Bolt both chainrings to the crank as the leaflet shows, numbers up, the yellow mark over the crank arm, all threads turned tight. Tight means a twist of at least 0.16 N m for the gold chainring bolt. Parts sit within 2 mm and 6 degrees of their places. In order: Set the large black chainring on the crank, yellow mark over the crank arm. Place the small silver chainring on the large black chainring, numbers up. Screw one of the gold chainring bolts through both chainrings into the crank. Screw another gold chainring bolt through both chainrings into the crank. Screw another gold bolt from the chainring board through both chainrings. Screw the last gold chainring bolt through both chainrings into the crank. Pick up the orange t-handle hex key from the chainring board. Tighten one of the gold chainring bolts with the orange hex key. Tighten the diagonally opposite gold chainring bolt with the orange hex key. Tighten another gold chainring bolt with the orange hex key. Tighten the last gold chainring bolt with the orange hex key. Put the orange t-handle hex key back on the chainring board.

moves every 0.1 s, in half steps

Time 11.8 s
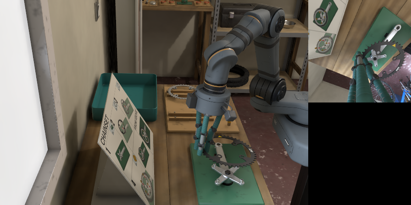C530 R541669470493600495535507593021e587579518

R516580469514526480500
R509562487506516491500
R502540498500506498500
R502518502
R502504502500500500500
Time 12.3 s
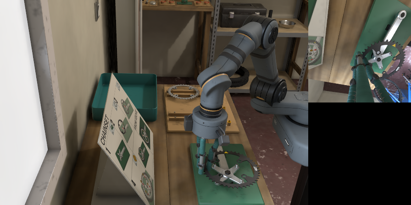C530 R542681468499600500545501589021e580585507

hold
hold
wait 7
R498502500
R498506500500498498500
R498508502
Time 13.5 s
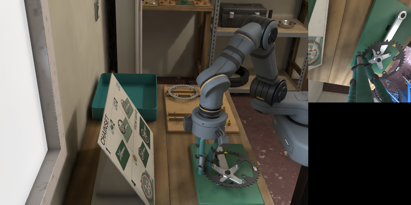C530 R542682468500600500544500590021e579585507

R496510501
R496510501500498500500
R496510499
R498510500500498498500
R500510500
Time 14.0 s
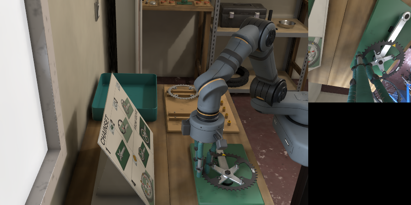C530 R541685468500600501543499590021e578586506

R500510500
R502510500
R502510500
R500510500
R500508500
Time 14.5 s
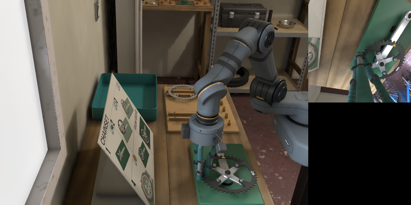C530 R541688468500600501543499590021e577587505

R500504500
hold
hold
R500500500500500500513
hold
hold
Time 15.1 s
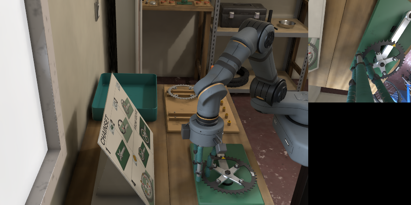C530 R541688468500600501543499590031e577587505

hold
hold
hold
R500492500500500500504
R500476500
R498456510499496504500
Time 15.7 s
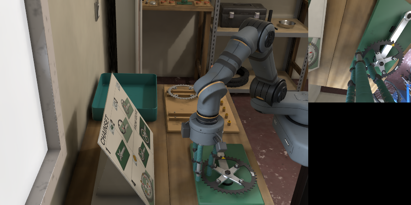C530 R541686468500600501543499590039e578587505

R498438528496488507500
R498434553491480516500
R488446579488474530500
R478464598488472540500
R471476602493470547500
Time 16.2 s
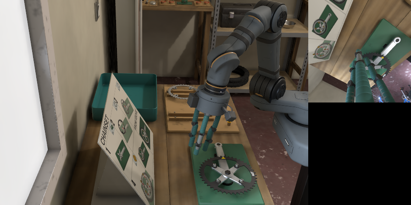C530 R538672484479597490522515596038e593577528

R467484604503468547500
R467490604514468542500
R471496604522470531500
R478500608529472520500
R488500610533474509500
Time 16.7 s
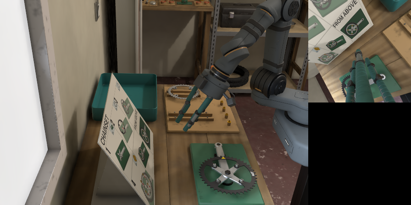C530 R531669513450586490488505599038e608575548

R494500611536474503500
R496500611536474501500
R500500612537472499500
R504498613537472497500
R508498612537474497500
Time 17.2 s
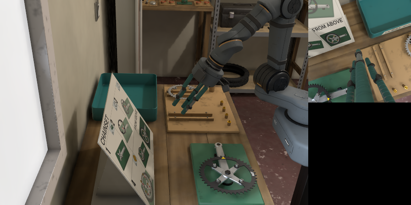C530 R530669544450587506462473589038e614575556

R514500611534472493500
R521500610532472484500
R525502607527472475500
R528506595519472467500
R527508587510474461500
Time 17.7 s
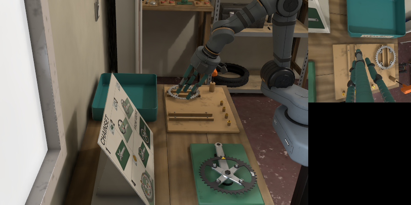C530 R536670572463592516435463566038e615575563

R525512589500472457500
R522518592493470456500
R518528591487470461500
R512536584487474471500
R506540562491480482500
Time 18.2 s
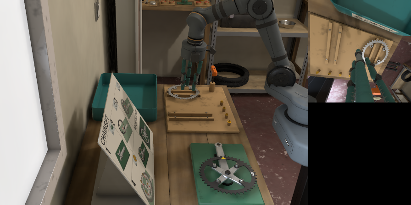C530 R541676596496600502412496548038e596582576

R501538535496486491500e471530533
R499530514500492498500
R501520504502496500500
R500514500
R498508500
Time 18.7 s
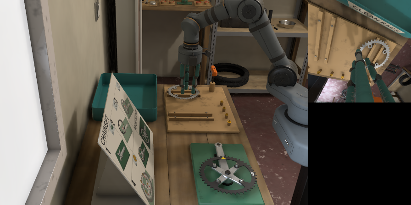C530 R541683601501600500409501541038e591587581

R500504500
R502502500
R500502500
hold
hold
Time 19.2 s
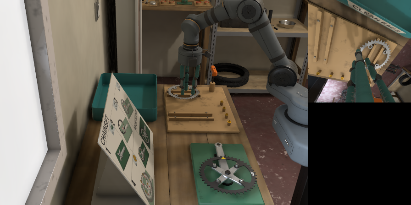C530 R541684601501600500409500541038e591587581

hold
R501510496500500500497
R499520494
R497528493
R497532495
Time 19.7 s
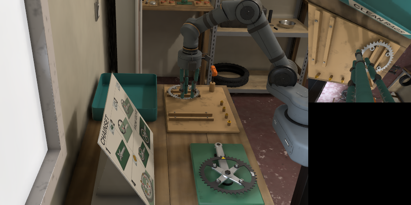C530 R541689600501600501409500541035e590588581

R498528498
R500522500
hold
hold
R500500500
R500500500500500500465
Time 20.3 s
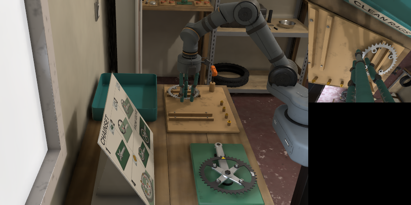C530 R541692600501600501409500541035e588590582

hold
hold
hold
hold
hold
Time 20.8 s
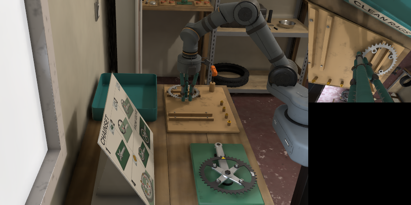C530 R541692600501600500409500541020e588590582

hold
hold
hold
hold
hold
hold
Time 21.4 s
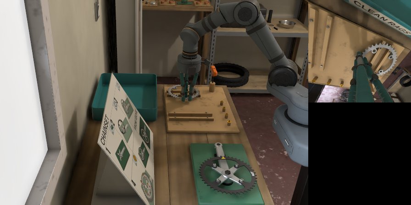C530 R541692600501600501409500541019e588590582

R500484500
R500462498
R502436488504500503500
R505418476510500510500
R508418449517500518500
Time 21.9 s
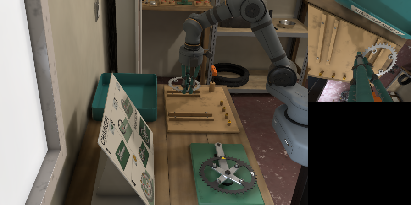C530 R541680597496600504409495541019e596584578

R511432425520500524500
R513454407521500529500
R512472398520500531500
R503486393514500531500
R493494391506498530500
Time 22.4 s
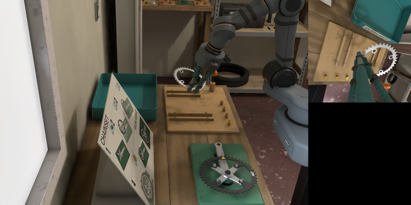C530 R544668573468592523415462536019e619575564

R494496389498498522500
R500496388491498515500e496498497
R510494390486498507500
R518494391483498503500
R518492389482498500500
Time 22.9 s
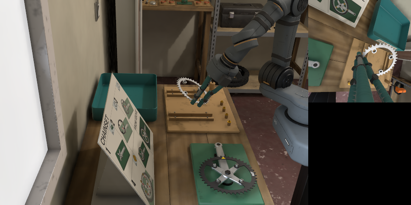C530 R545666543455588516420452537019e620575562

R516492387482498498500
R518490389482498498500
R520490390482496500500
R520490390480496500500
R520490390480496496500
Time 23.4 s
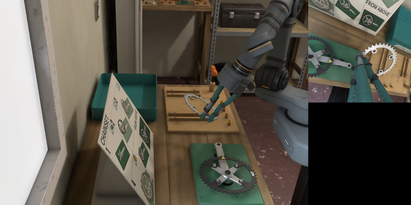C530 R550664513454589500419458542019e615575556

R522490390482496490500
R524490391485496485500
R524494391489498475500
R526498391494498468500
R526506393501498465500
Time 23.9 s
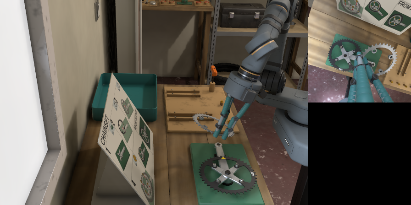C530 R557662483471595489413479544019e605575540

R527514395507498467500
R527526397510500469500
R524538403513500474500e448542382
R520552420512500482500
R514562442506500489500
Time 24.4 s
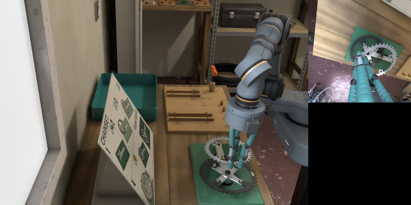C530 R564670456498600500410499543019e590584508

R506554469501500496500
R500538490
R498518502
R500506502
hold
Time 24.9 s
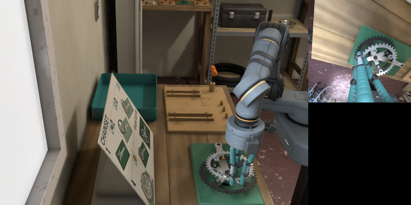C530 R565679452500600500410500543019e588588502

hold
hold
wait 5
R500504500502500500500
R498508500
R498510500
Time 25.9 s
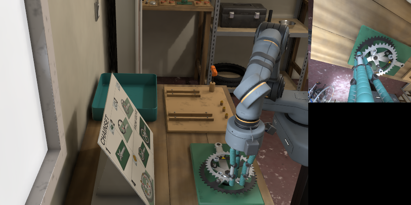C530 R564680452500600501410500543019e588588502

R498510502
R498510502502500500500
R498510500
R498510498
R500510500
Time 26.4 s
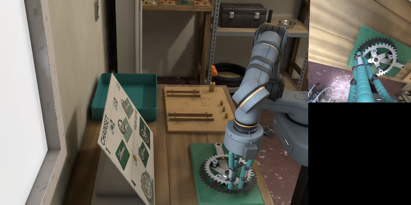C530 R564683452500600502410499543019e587589500

R500510502
R500508502
R500508500
R500510500
hold
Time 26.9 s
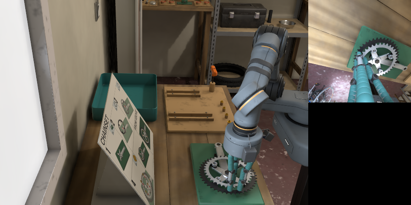C530 R564685452500600502410499543019e587590500

hold
hold
R500500500500500500513
hold
hold
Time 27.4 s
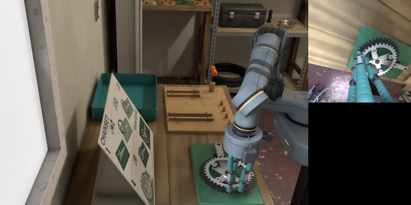C530 R564685452500600502410499543029e587590500

hold
hold
hold
R500492500500500500494
R500476500
R502458513495496505500
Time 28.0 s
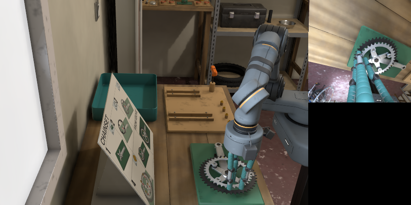C530 R564682452499600501409499542026e587589500

R501442535487488514500
R492438562476480528500
R474450578464474546500
R466466589465470552500
R467480595485468544500
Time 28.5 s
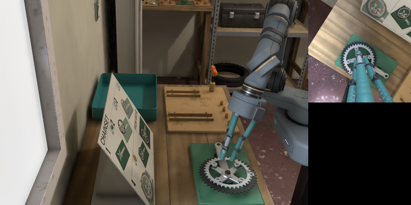C530 R558669472468591473407474524026e603577535

R472492598505472534500
R487500604518476520500
R502500611526480513500
R508500614529482510500
R508502612531482508500
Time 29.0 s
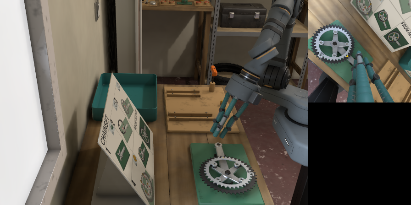C530 R557669501457588481410456497026e615575556

R508502612531484506500e544500544
R512504613532484502500e548502536
R524504613532486494500e544500527
R533508609530486484500e536500524
R545512601526484473500e528500514
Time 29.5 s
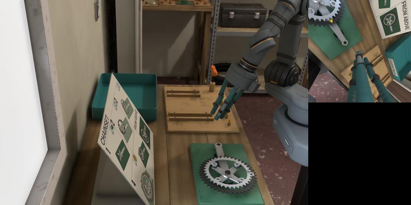C530 R563670531464593499411465471026e627575566

R558516597520484463500
R568522589511484457500
R566534576504484458500
R555552562499484465500
R538560544495486476500
